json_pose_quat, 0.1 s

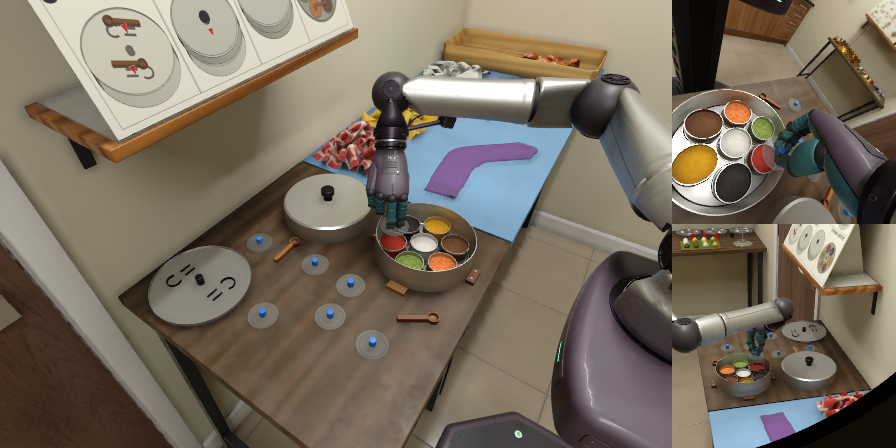R 480 -95 942, -1 -1 -100, -49 87 -1, 3, tips 15 38 124, 24 57 125, 6 56 125, -10 43 56, -22 42 51. Base. Camera 226 444 1465, 44 -60 -67, -82 -57 -3
{"arm": {"position": [0.480, -0.095, 0.942], "rotation": [0.004, 0.254, -0.967, 0.004], "gripper": 0.003, "thumb": [0.015, 0.038, 0.124], "index": [0.024, 0.057, 0.125], "middle": [0.006, 0.056, 0.125], "ring": [-0.010, 0.043, 0.056], "little": [-0.022, 0.042, 0.051]}, "base": [0.000, 0.000, 0.000]}

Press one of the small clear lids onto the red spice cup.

{"arm": {"position": [0.482, -0.098, 0.932], "rotation": [0.004, 0.255, -0.967, 0.008], "gripper": 0.000, "thumb": [0.017, 0.054, 0.118], "index": [0.022, 0.048, 0.122], "middle": [0.005, 0.049, 0.121], "ring": [-0.010, 0.043, 0.055], "little": [-0.021, 0.041, 0.051]}}
